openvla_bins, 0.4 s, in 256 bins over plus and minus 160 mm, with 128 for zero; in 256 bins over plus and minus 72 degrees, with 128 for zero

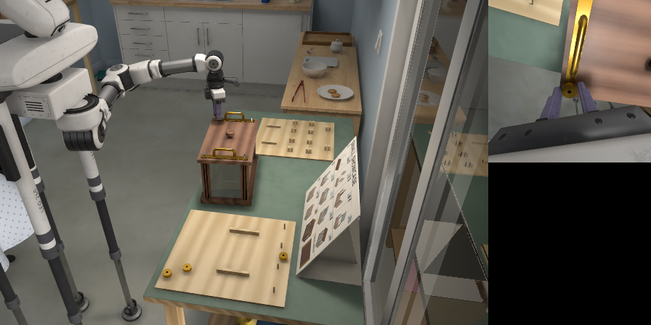R -107 -193 1659, 1 84 55, 28 52 -81, 32. Base. Camera 965, -1 -84 -55

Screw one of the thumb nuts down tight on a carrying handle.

128 129 129 128 100 109 74 128 128 128
